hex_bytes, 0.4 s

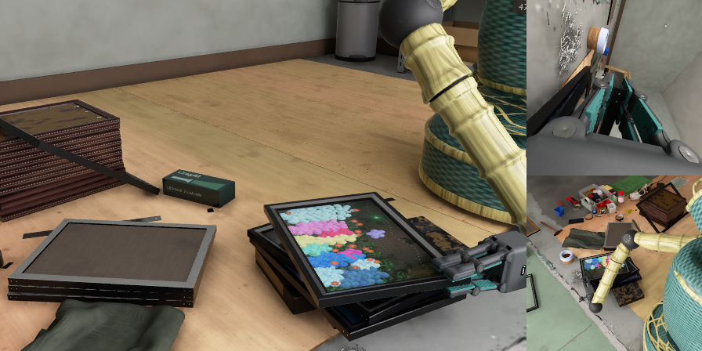R 286 453 705, -93 0 -37, 0 -100 0, 15. Camera 593, 0 38 93, 100 0 0

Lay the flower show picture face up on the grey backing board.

6808BE96D7F499C7DBFFF
